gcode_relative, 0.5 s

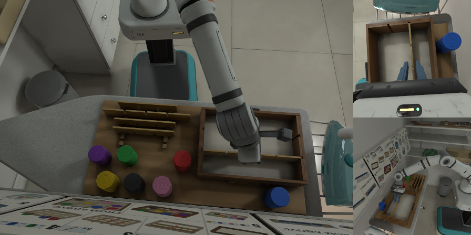R 714 323 972, 5 43 -90, 99 -12 0, 20. Base. Camera 892 113 1649, -39 -2 -92, 3 100 -3

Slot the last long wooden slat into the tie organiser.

G91 G1 X-42.4 Y-90.0 Z30.6
